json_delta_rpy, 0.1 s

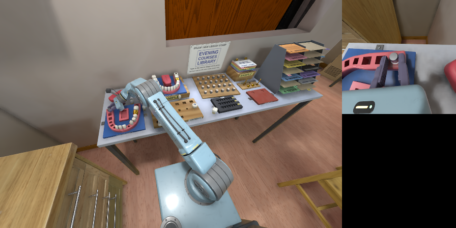R 621 438 960, -23 88 -41, 97 25 0, 24. Base. Head -14 51. Camera 14 166 1535, 61 -16 -78, -25 -97 0

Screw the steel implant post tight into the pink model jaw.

{"arm": {"position": {"x": 1.1, "y": 3.4, "z": -0.3}}}
